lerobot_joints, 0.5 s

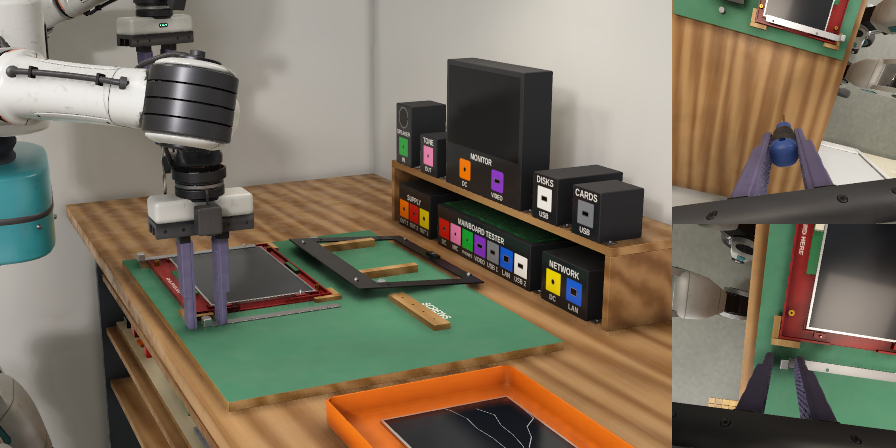R joints 89 49 -106 132 -101 78 -12, 318 -173 26, 0 0 -100, 100 10 0, 30. L joints 102 79 -77 121 -75 109 -17, 339 356 224, 0 0 -100, -88 -47 0, 31. Torso joints 333. Base. Camera 112 -1463 489, 28 93 -25, 96 -29 -2
{"right_j1.pos": 89.2, "right_j2.pos": 49.3, "right_j3.pos": -105.6, "right_j4.pos": 131.8, "right_j5.pos": -101.2, "right_j6.pos": 78.1, "right_j7.pos": -11.7, "right_grip.pos": 23, "left_j1.pos": 101.7, "left_j2.pos": 78.7, "left_j3.pos": -77.3, "left_j4.pos": 120.8, "left_j5.pos": -74.9, "left_j6.pos": 109.4, "left_j7.pos": -16.7, "left_grip.pos": 24, "t1.pos": 333.4, "forward.pos": 0.0, "left.pos": 0.0, "turn_left.pos": 0.0}

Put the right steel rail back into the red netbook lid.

{"right_j1.pos": 89.2, "right_j2.pos": 49.3, "right_j3.pos": -105.6, "right_j4.pos": 131.8, "right_j5.pos": -101.2, "right_j6.pos": 78.1, "right_j7.pos": -11.7, "right_grip.pos": 0, "left_j1.pos": 101.7, "left_j2.pos": 78.7, "left_j3.pos": -77.3, "left_j4.pos": 120.8, "left_j5.pos": -74.8, "left_j6.pos": 109.5, "left_j7.pos": -16.7, "left_grip.pos": 0, "t1.pos": 333.4, "forward.pos": 0.1, "left.pos": 0.0, "turn_left.pos": 0.0}
